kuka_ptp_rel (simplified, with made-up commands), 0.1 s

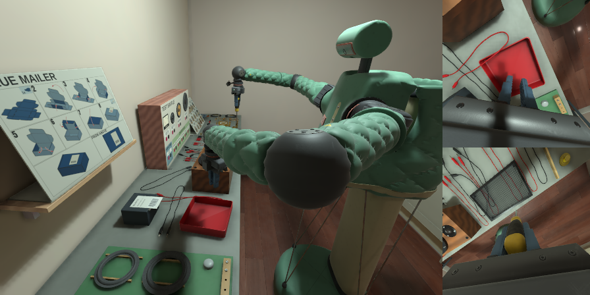R joints 120 84 -109 118 -82 98 -126, 590 -533 1138, 0 1 -100, -33 -94 -1, 29. L joints 102 55 -112 125 -91 77 -64, 625 231 966, 0 0 -100, -74 67 1, 17. Torso joints 691. Base. Camera 495 952 1443, 13 -91 -40, -99 -14 1

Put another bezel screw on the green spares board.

R: PTP_REL {A1 -0.06, A2 0.02, A3 -0.05, A4 0.04, A5 -0.07, A6 -0.09, A7 0.01}
R: GRIP(19.0)
L: PTP_REL {A1 -0.13, A2 -2.64, A3 0.64, A4 -1.11, A5 0.67, A6 -0.02, A7 1.43}
SET_torso({t1 1.1})
